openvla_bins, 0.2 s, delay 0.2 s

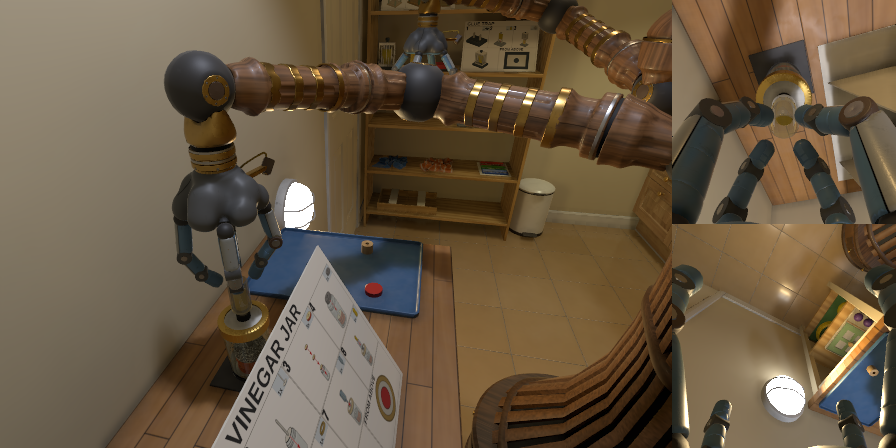R 277 -433 1206, 2 87 49, -50 44 -75, 195, tips 0 -110 179, 109 0 179, 0 109 179, -109 0 179. L -161 78 597, 2 87 49, 96 -15 24, 38, tips 0 29 179, 28 0 179, 0 -29 179, -28 0 179. Base. Camera 586, -2 -87 -50

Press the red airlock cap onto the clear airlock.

128 128 128 128 128 128 255 128 128 128 128 128 128 128 128 128 128 128 128 137 112 148 128 128 128 67 128 133 128 133 128 128 128 123 128 124 128 128 128 128 128
